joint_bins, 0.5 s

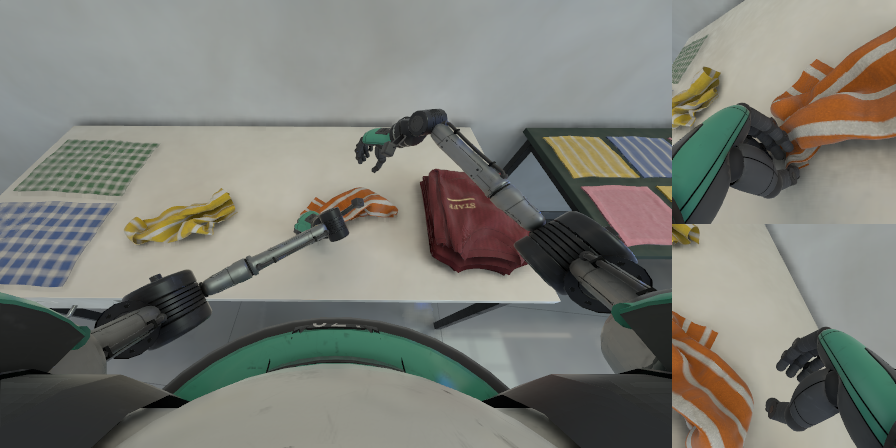R joints 46 27 -44 76 60 -55 -20, 592 -96 956, 7 7 -100, 70 71 10, 34, tips 15 22 124, 21 71 125, 4 71 125, -12 72 122, -28 74 109. L joints 29 14 -63 82 -6 -91 101, 442 64 797, 0 0 -100, -73 -68 0, 16, tips 15 -32 125, 21 -64 126, 4 -62 125, -12 -62 122, -28 -64 109. Torso joints 377. Base. Head 0 56. Camera 79 0 1422, 54 0 -84, 0 -100 0

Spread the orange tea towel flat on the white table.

128 128 128 128 128 128 128 92 128 128 128 128 128 128 128 128 128 128 128 128 128 128 128 128 128 128 128 128 128 128 0 128 122 128 128 135 128 128 134 128 128 134 128 128 134 128 128 128 128 128 128 128
